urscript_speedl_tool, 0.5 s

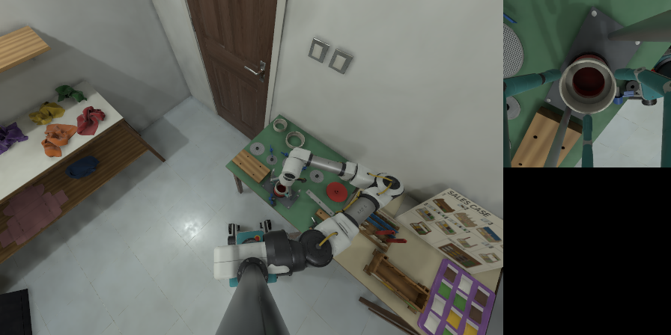R 184 973 294, 3 100 3, -67 4 -74, 86, tips 0 -48 199, 43 26 200, -43 26 200. Base. Camera 1079, 0 92 39, 100 0 0

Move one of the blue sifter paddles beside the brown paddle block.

speedl(in_tool([-0.015, -0.022, -0.258, 0.00, 0.00, 0.00]), a=5)
rq_move(113)
set_thumb([0.000, -0.013, 0.002])
set_index([0.009, 0.005, 0.000])
set_middle([-0.009, 0.003, 0.000])
set_base([0.000, 0.000, 0.000])
